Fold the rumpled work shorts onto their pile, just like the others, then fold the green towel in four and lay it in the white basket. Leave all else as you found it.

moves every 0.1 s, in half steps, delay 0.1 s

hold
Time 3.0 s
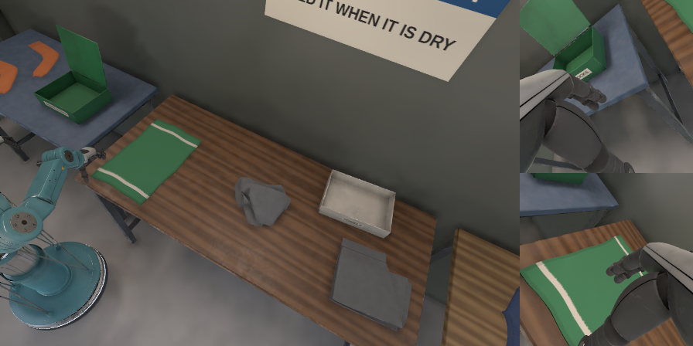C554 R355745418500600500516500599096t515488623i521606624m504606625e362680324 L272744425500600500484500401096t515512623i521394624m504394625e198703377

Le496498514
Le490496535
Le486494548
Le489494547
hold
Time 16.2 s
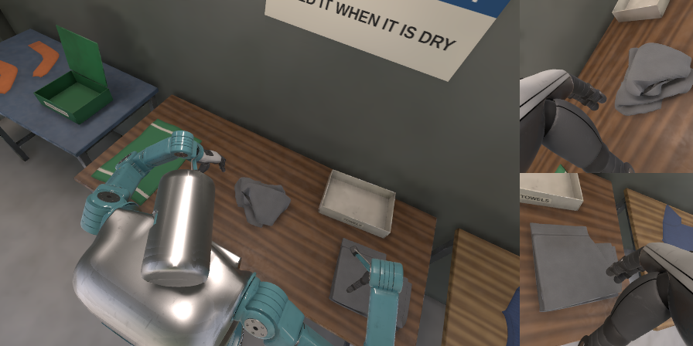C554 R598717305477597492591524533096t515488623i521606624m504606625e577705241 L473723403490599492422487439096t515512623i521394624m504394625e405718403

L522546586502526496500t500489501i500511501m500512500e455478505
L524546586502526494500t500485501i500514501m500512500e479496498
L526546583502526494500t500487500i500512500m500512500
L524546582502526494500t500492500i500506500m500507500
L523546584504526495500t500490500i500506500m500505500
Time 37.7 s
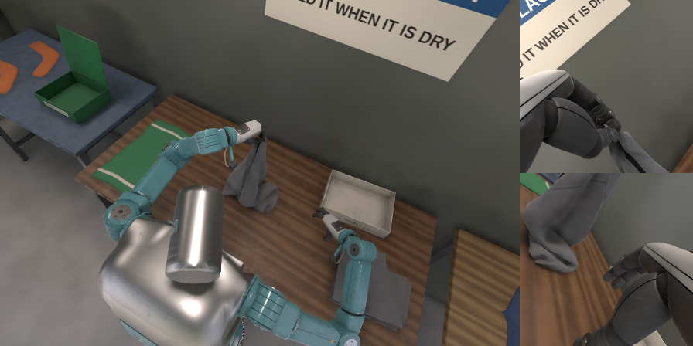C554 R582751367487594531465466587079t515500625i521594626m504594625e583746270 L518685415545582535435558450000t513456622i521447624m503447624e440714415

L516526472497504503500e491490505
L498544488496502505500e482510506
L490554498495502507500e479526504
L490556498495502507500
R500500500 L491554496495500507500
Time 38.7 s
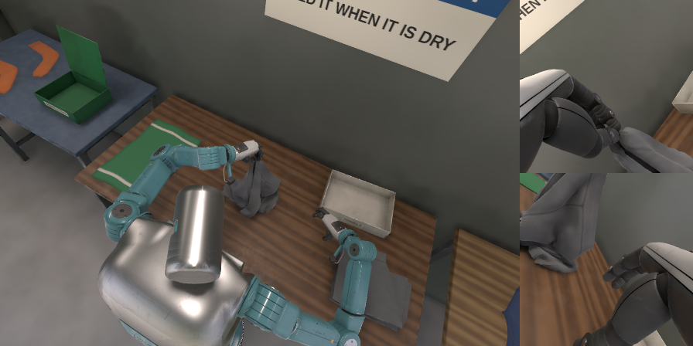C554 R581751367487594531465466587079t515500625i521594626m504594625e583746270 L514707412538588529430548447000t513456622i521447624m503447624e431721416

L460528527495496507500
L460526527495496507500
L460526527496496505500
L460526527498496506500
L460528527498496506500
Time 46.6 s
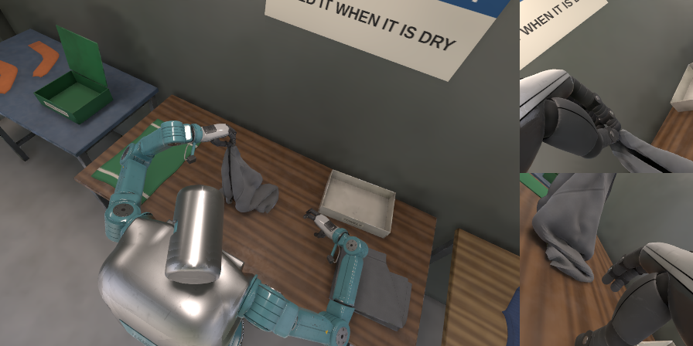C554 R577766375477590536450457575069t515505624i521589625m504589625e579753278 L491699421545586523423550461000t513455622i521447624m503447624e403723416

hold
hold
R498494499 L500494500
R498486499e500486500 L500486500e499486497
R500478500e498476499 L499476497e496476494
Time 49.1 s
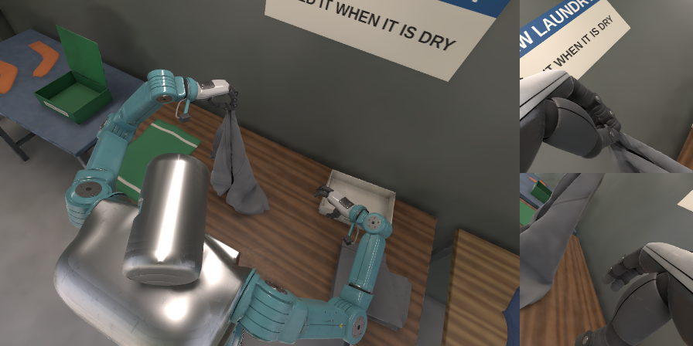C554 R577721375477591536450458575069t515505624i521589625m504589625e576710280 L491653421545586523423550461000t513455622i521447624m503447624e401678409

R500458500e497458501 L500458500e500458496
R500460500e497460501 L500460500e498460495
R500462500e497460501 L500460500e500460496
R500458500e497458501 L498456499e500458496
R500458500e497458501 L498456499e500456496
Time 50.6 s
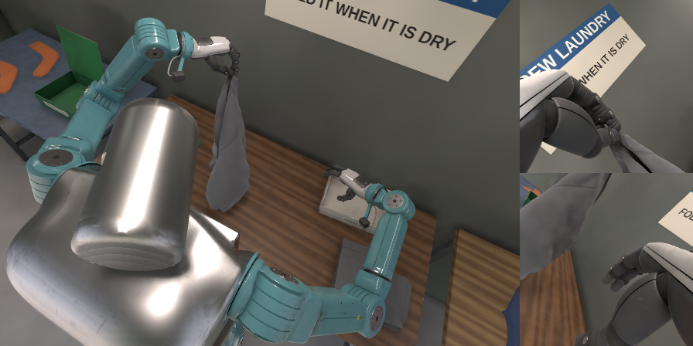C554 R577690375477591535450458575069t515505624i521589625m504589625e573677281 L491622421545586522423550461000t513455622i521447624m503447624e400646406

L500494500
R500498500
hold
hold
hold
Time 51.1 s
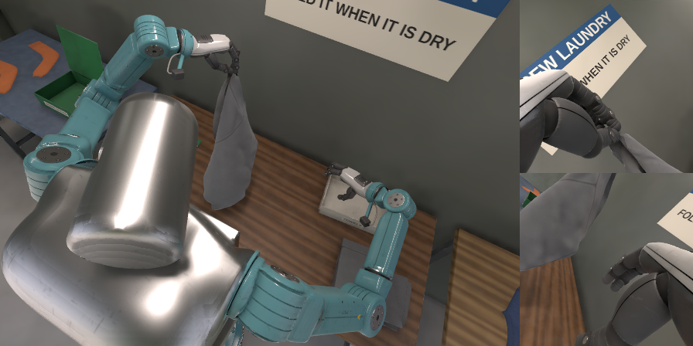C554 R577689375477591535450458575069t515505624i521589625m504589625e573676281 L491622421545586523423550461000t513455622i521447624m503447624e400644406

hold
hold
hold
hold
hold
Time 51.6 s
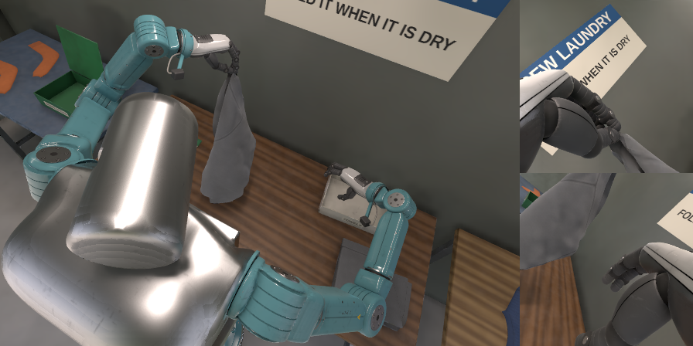C554 R577689375477591535450458575069t515505624i521589625m504589625e573676281 L491621421545586523423550461000t513455622i521447624m503447624e400644406

hold
hold
hold
hold
hold
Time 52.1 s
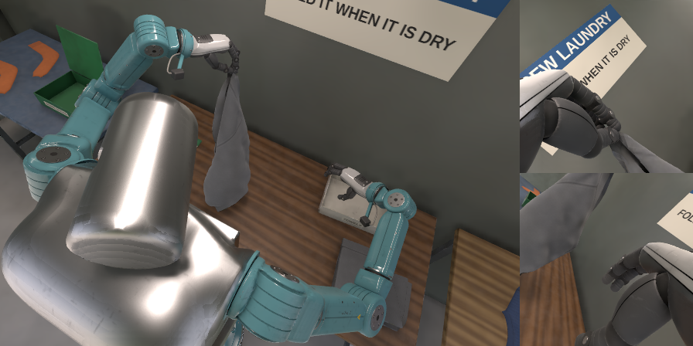C554 R577689375477591536450458575069t515505624i521589625m504589625e573676281 L491621421545586523423550461000t513455622i521447624m503447624e400644406

hold
hold
hold
hold
hold
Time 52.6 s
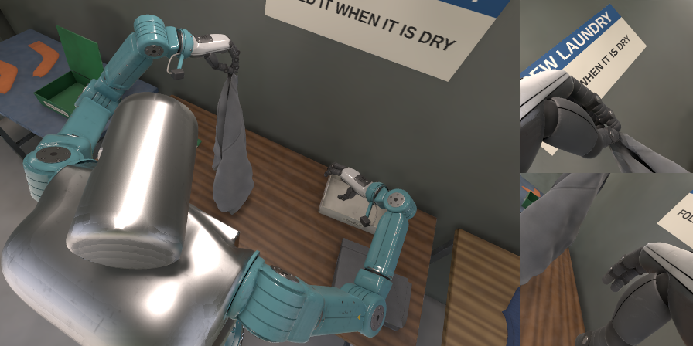C554 R577689375477591536450458575069t515505624i521589625m504589625e573676281 L491621421545586523423550461000t513455622i521447624m503447624e400644406

hold
hold
hold
hold
hold
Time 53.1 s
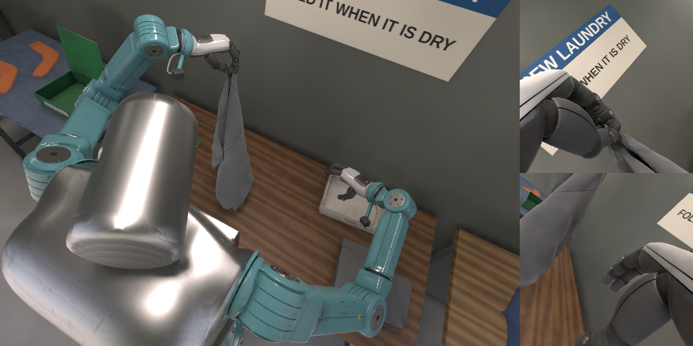C554 R577689375477591536450458575069t515505624i521589625m504589625e573676281 L491621421545586523423550461000t513455622i521447624m503447624e400644406

hold
hold
hold
hold
hold
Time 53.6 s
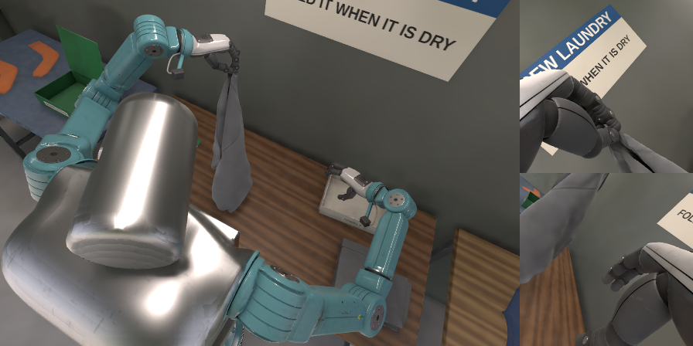C554 R577689375477591536450458575069t515505624i521589625m504589625e573676281 L491621421545586523423550461000t513455622i521447624m503447624e400644406

hold
hold
hold
hold
hold
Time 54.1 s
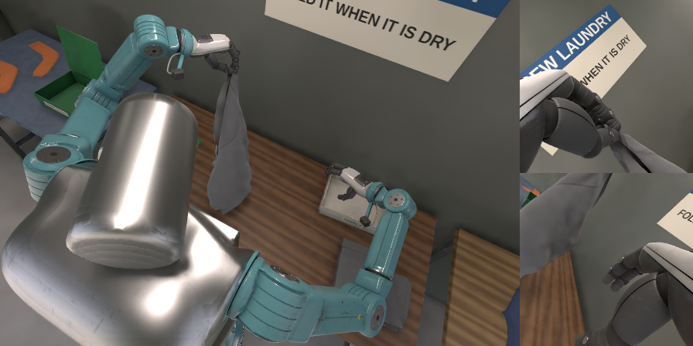C554 R577689375477591536450458575069t515505624i521589625m504589625e573676281 L491621421545586523423550461000t513455622i521447624m503447624e400644406

hold
hold
hold
hold
hold
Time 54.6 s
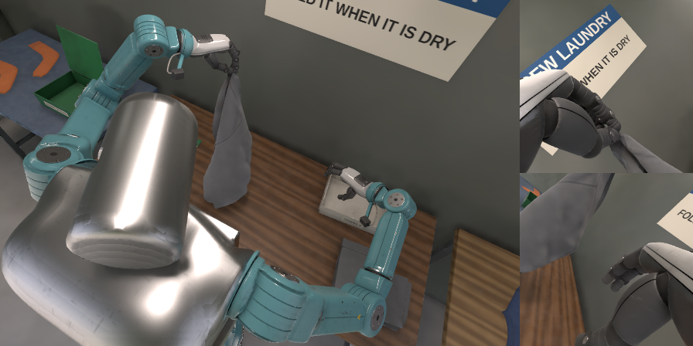C554 R577689375477591536450458575069t515505624i521589625m504589625e573676281 L491621421545586523423550461000t513455622i521447624m503447624e400644406

hold
hold
hold
hold
hold
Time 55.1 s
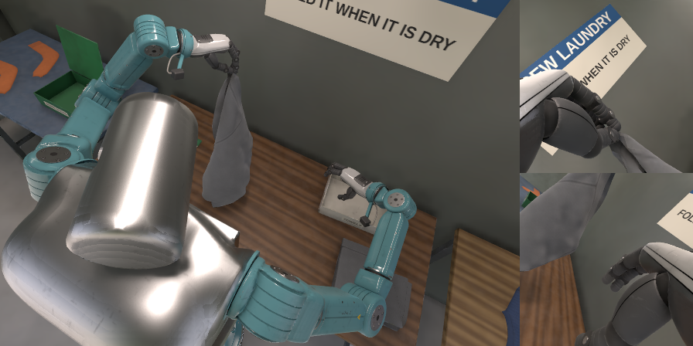C554 R577689375477591536450458575069t515505624i521589625m504589625e573676281 L491621421545586523423550461000t513455622i521447624m503447624e400644406

hold
hold
hold
hold
hold
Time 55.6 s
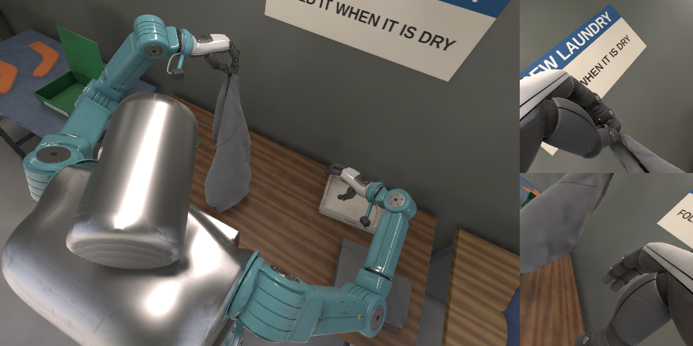C554 R577689375477591536450458575069t515505624i521589625m504589625e573676281 L491621421545586523423550461000t513455622i521447624m503447624e400644406

hold
hold
hold
hold
hold
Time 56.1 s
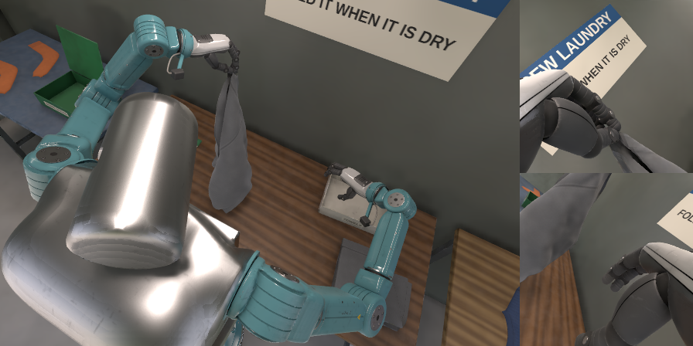C554 R577689375477591536450458575069t515505624i521589625m504589625e573676281 L491621421545586523423550461000t513455622i521447624m503447624e400644406

hold
hold
hold
hold
hold
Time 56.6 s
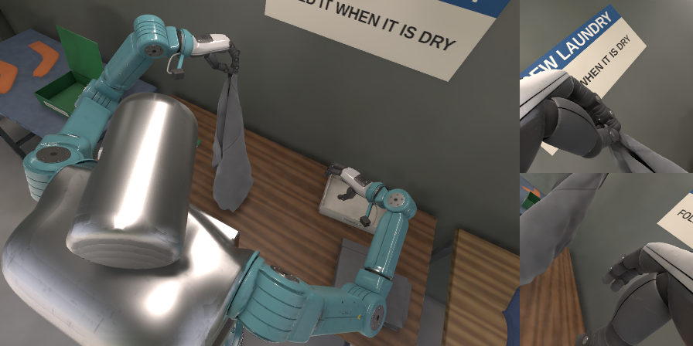C554 R577689375477591536450458575069t515505624i521589625m504589625e573676281 L491621421545586523423550461000t513455622i521447624m503447624e400644406

hold
hold
hold
hold
hold
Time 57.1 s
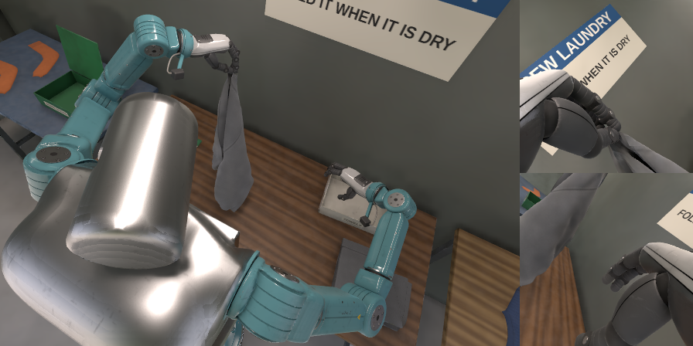C554 R577689375477591536450458575069t515505624i521589625m504589625e573676281 L491621421545586523423550461000t513455622i521447624m503447624e400644406

hold
hold
hold
hold
hold
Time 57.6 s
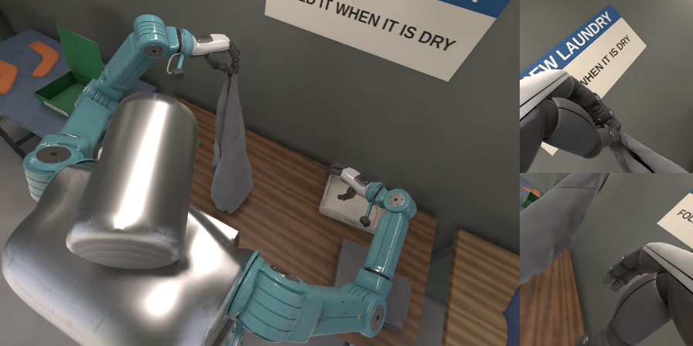C554 R577689375477591536450458575069t515505624i521589625m504589625e573676281 L491621421545586523423550461000t513455622i521447624m503447624e400644406

hold
hold
hold
hold
hold
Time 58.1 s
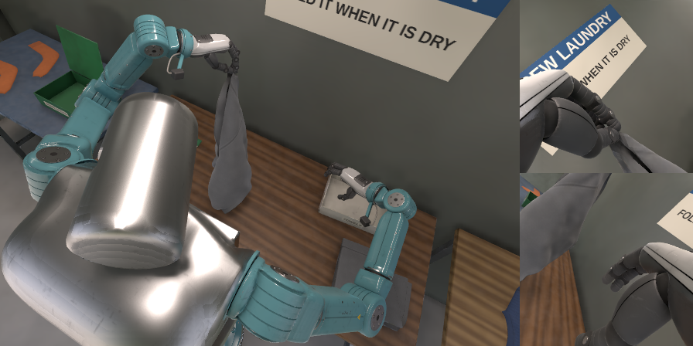C554 R577689375477591536450458575069t515505624i521589625m504589625e573676281 L491621421545586523423550461000t513455622i521447624m503447624e400644406

hold
hold
hold
hold
hold
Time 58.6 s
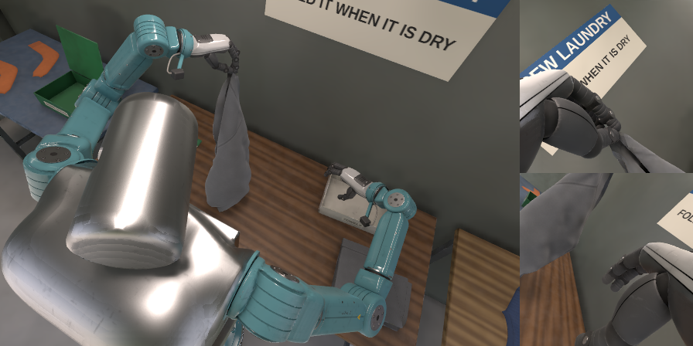C554 R577689375477591536450458575069t515505624i521589625m504589625e573676281 L491621421545586523423550461000t513455622i521447624m503447624e400644406

hold
hold
hold
hold
hold
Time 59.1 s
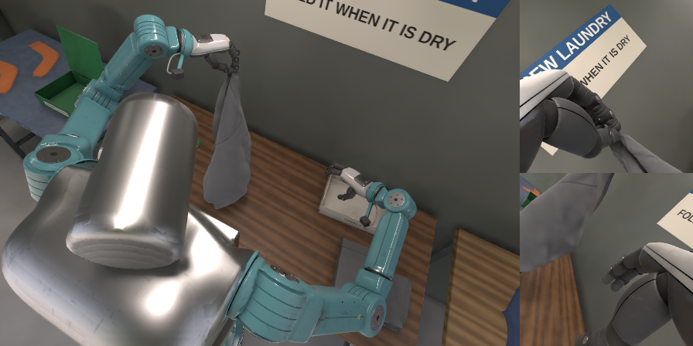C554 R577689375477591536450458575069t515505624i521589625m504589625e573676281 L491621421545586523423550461000t513455622i521447624m503447624e400644406

hold
hold
hold
hold
hold
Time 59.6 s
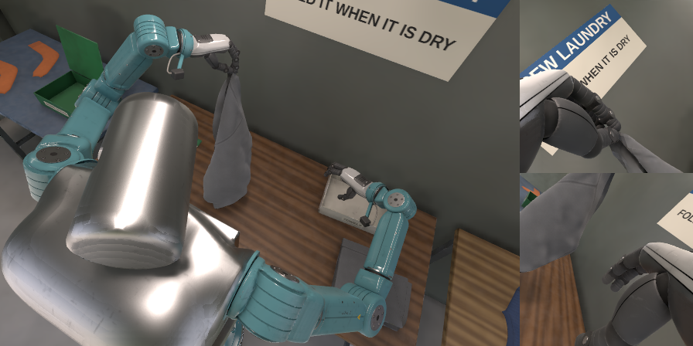C554 R577689375477591536450458575069t515505624i521589625m504589625e573676281 L491621421545586523423550461000t513455622i521447624m503447624e400644406

hold
hold
hold
hold
hold
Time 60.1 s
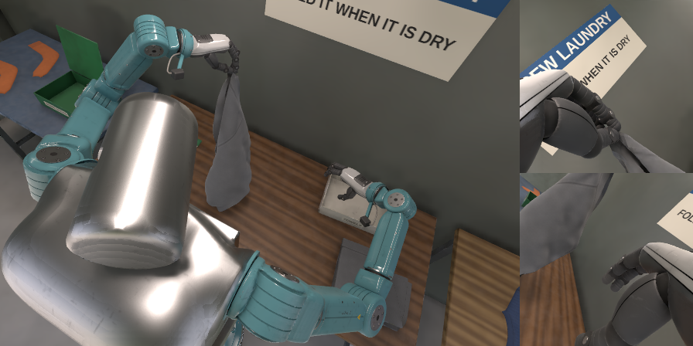C554 R577689375477591536450458575069t515505624i521589625m504589625e573676281 L491621421545586523423550461000t513455622i521447624m503447624e400644406

hold
hold
hold
hold
hold
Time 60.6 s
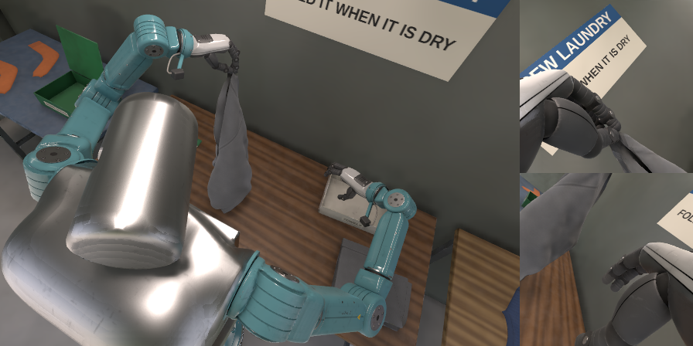C554 R577689375477591536450458575069t515505624i521589625m504589625e573676281 L491621421545586523423550461000t513455622i521447624m503447624e400644406

hold
hold
hold
hold
hold
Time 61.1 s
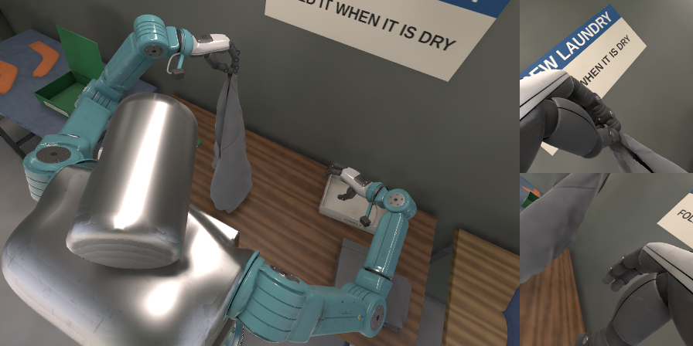C554 R577689375477591536450458575069t515505624i521589625m504589625e573676281 L491621421545586523423550461000t513455622i521447624m503447624e400644406

hold
hold
hold
hold
hold
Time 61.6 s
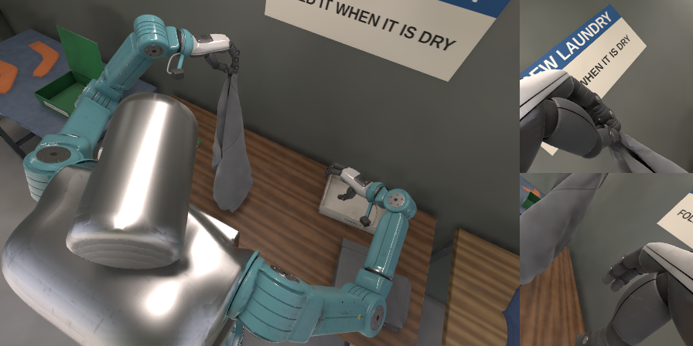C554 R577689375477591536450458575069t515505624i521589625m504589625e573676281 L491621421545586523423550461000t513455622i521447624m503447624e400644406

hold
hold
hold
hold
hold
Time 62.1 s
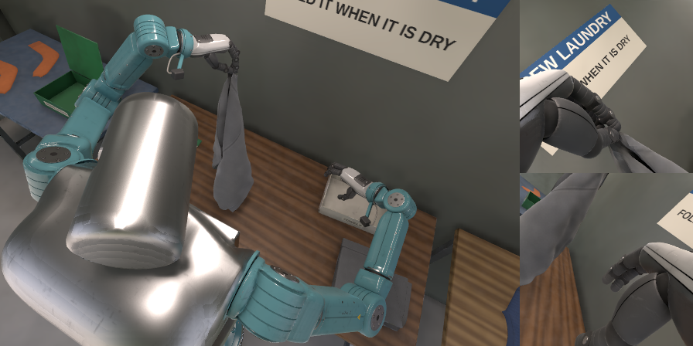C554 R577689375477591536450458575069t515505624i521589625m504589625e573676281 L491621421545586523423550461000t513455622i521447624m503447624e400644406

hold
hold
hold
hold
hold
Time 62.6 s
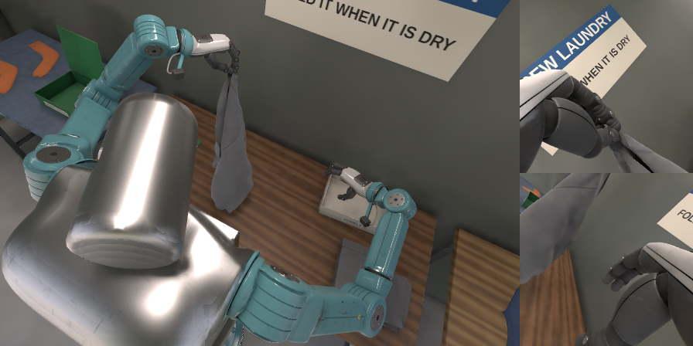C554 R577689375477591536450458575069t515505624i521589625m504589625e573676281 L491621421545586523423550461000t513455622i521447624m503447624e400644406

hold
hold
hold
hold
hold
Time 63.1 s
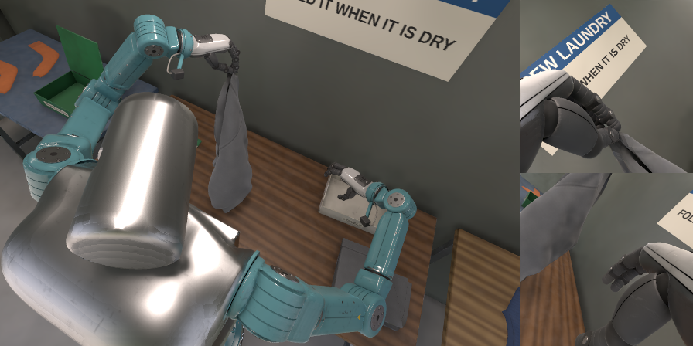C554 R577689375477591536450458575069t515505624i521589625m504589625e573676281 L491621421545586523423550461000t513455622i521447624m503447624e400644406

hold
hold
hold
hold
hold
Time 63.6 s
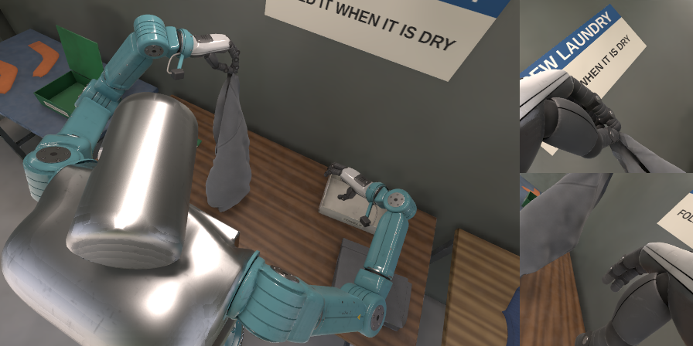C554 R577689375477591536450458575069t515505624i521589625m504589625e573676281 L491621421545586523423550461000t513455622i521447624m503447624e400644406

hold
hold
L498498495501510503500
L496498490501520503500
L494498489501524503500
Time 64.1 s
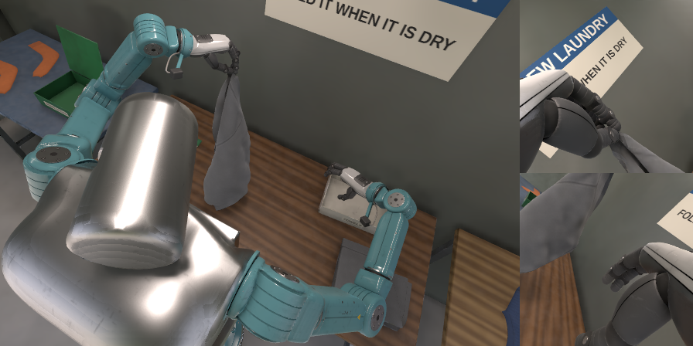C554 R577689375477591536450458575069t515505624i521589625m504589625e573676281 L491621420545587521421550465000t513455622i521447624m503447624e400644406

L494500489501522503500
L495500487501522503500
L497500488501522503500
L497500488500524504500
L495500487502524505500
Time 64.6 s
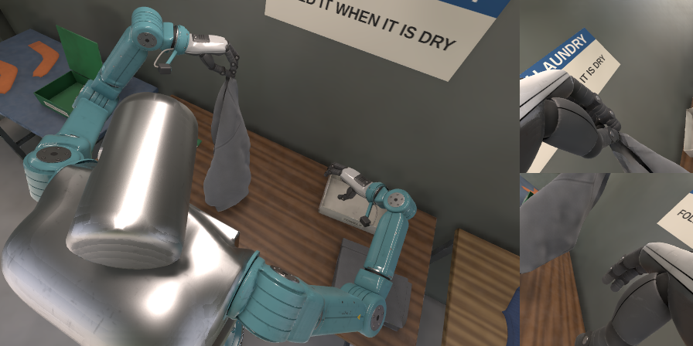C554 R577689375477591536450458575069t515505624i521589625m504589625e573676281 L489622417546588512414548482000t513455622i521447624m503447624e398645405

L494500489503524503500
L496500490501522503500
L497500488501522503500
L497500488501522503500
L495500487501524503500
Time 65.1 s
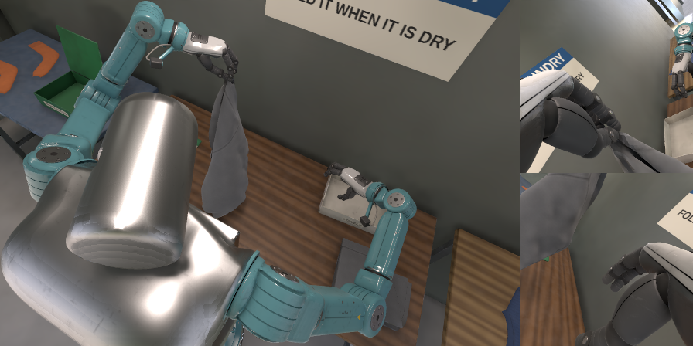C554 R577689375477591536450458575069t515505624i521589625m504589625e573676281 L488622414545589504411545501000t513455622i521447624m503447624e399645406

L494500489500524504500
L497498488502522505500
L497498488503522503500
L497500488501522503500
L496500490500522504500
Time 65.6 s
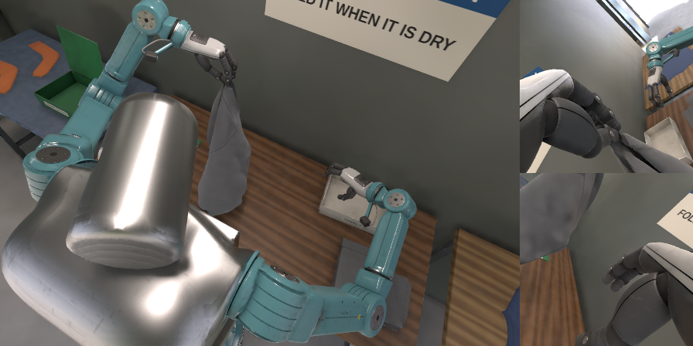C554 R577689375477591536450458575069t515505624i521589625m504589625e573675281 L487622410543590496412542520000t513455622i521447624m503447624e402644406

L497500488502522505500
L497500488503524503500
L497500488501524503500
L497498488501522503500
L495500487500522504500
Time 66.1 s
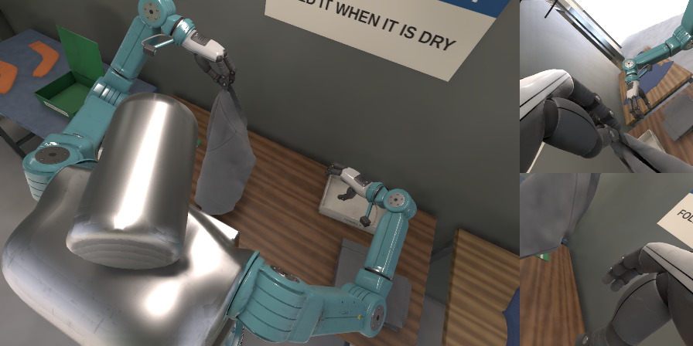C554 R577689375477591535450458575069t515505624i521589625m504589625e573675281 L486623407538592489417539539000t513455622i521447624m503447624e407642407

L494500489502522505500
L497500488503524503500
L497500488501524503500
L497500488500522504500
L497500488502522505500
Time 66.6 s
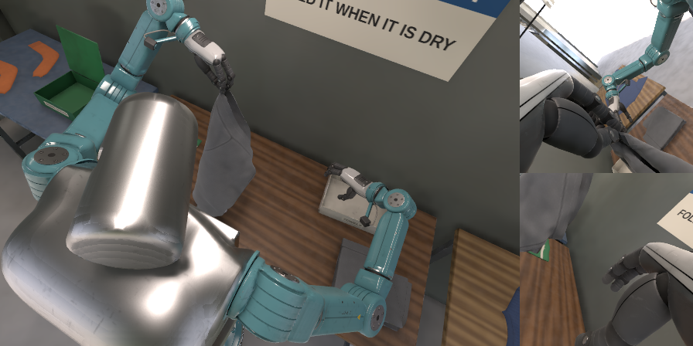C554 R577689375477591535450458575069t515505624i521589625m504589625e573675281 L485623403532593483425536556000t513455622i521447624m503447624e411640407

L497500488503522503500
L497500488501522503500
L497500488501524503500e511486500
L497500488501524503500e501476503
L497500488502522505500e501474503
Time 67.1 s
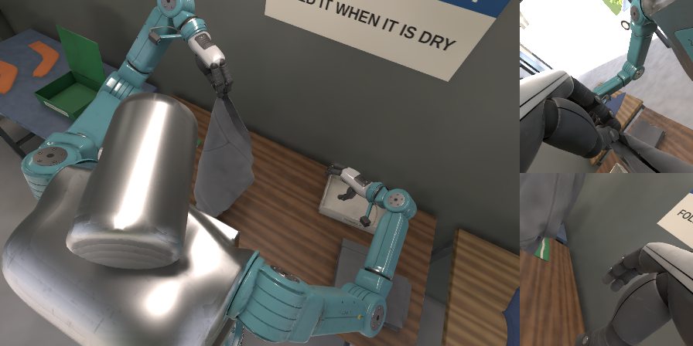C554 R577689375477591536450458575069t515505624i521589625m504589625e573675281 L483624400525594478439533572000t514455622i521447624m503447624e416636407

L497498488502522505500e504474502
L497498486501522503500e504474502
L497500486501522503500e506478501
L497500488501522503500e511478500
L497500488501524503500e513480499
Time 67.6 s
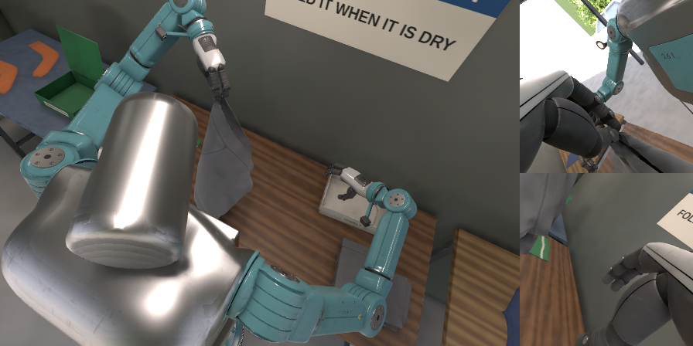C554 R577689375477591536450458575069t515505624i521589625m504589625e573675281 L482624396518595475452530582000t514455622i521447624m503447624e417631408

L497500488501524503500e513478499
L497500486502522505500e516480498
L497500486502522505500e516478498
L497500488503522503500e510480498
L499508493e503492499
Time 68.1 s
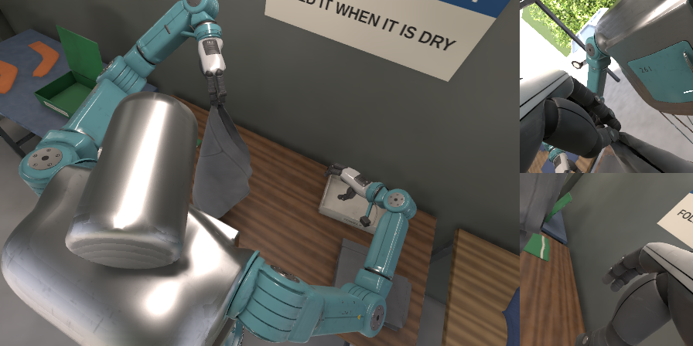C554 R577689375477591535450458575069t515505624i521589625m504589625e573675281 L481624393509596474469528591000t514455622i521447624m503447624e420626407

L499516497500504500500
L500522500
L500522500
L500520500
L500520500
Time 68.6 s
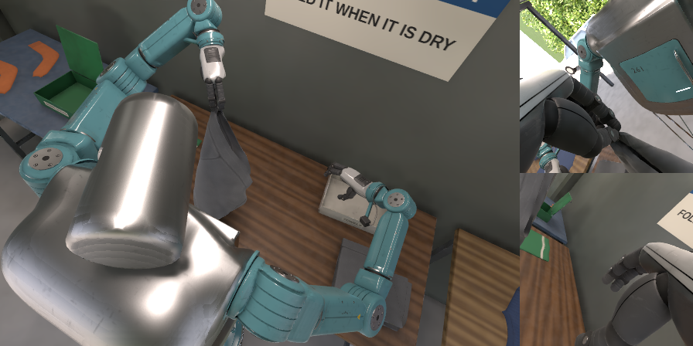C554 R577689375477591535450458575069t515505624i521589625m504589625e573676281 L481629392508596474472528592000t514455622i521447624m503447624e420628407

L500520500
L500520500
L500520500
L500520500
L498520499
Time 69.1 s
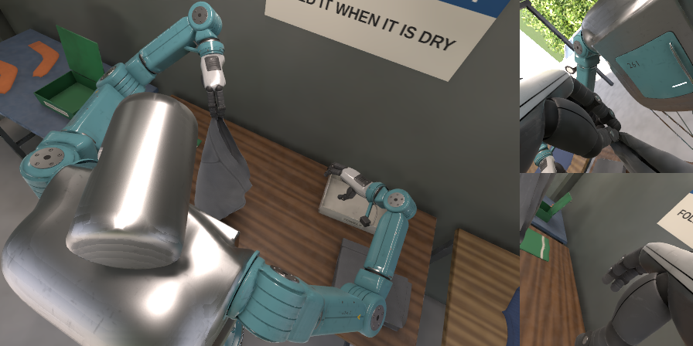C554 R577689375477591536450458575069t515505624i521589625m504589625e573675281 L481635392508596474472528592000t514455622i521447624m503447624e419631407

L498522499
L500520500
L502520501
L500512500
hold
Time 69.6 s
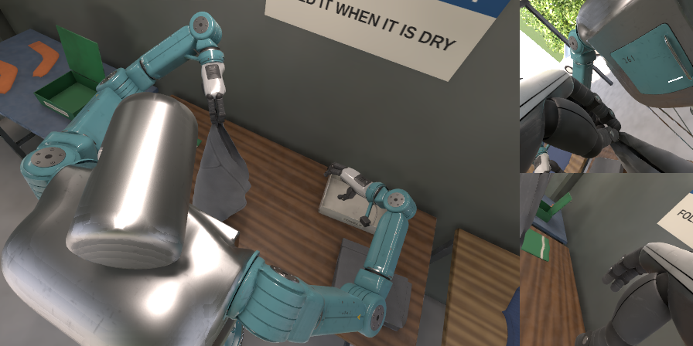C554 R577689375477591536450458575069t515505624i521589625m504589625e573676281 L481640392508596474472528592000t514455622i521447624m503447624e417635407

hold
hold
hold
hold
hold
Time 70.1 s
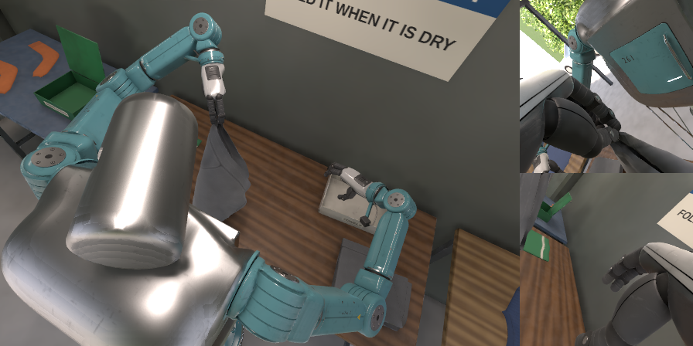C554 R577689375477591536450458575069t515505624i521589625m504589625e573676281 L481641392508596474472528592000t514455622i521447624m503447624e417635407

hold
hold
hold
hold
hold
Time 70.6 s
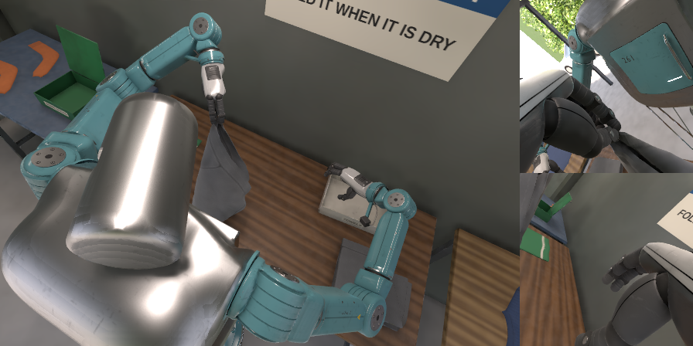C554 R577689375477591536450458575069t515505624i521589625m504589625e573676281 L481641392508596474472528592000t514455622i521447624m503447624e417635407

hold
hold
hold
hold
hold
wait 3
